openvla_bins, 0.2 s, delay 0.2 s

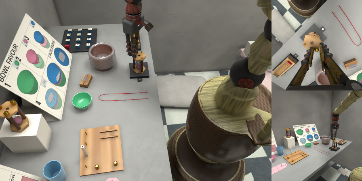R -8 -183 1018, 0 64 77, -58 62 -52, 19. Camera 801, 0 -64 -77

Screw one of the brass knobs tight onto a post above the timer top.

128 128 128 128 74 64 36
